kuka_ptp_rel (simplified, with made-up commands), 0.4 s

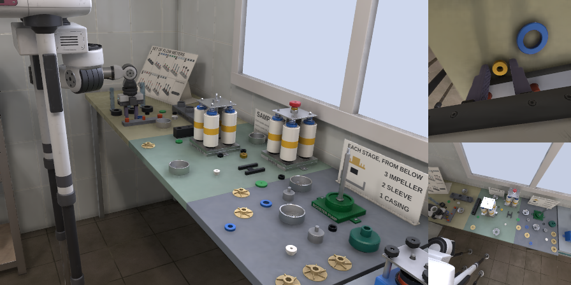R joints -112 82 95 122 99 89 81, 503 313 13, 1 0 -100, 100 -2 1, 32. Torso joints 664. Base. Camera -41 -1379 588, 47 80 -36, 87 -50 4

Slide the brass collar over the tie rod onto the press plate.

PTP_REL {A1 0.01, A2 0.50, A3 -0.80, A4 0.20, A5 -0.85, A6 0.43, A7 -0.11}
GRIP(18.7)
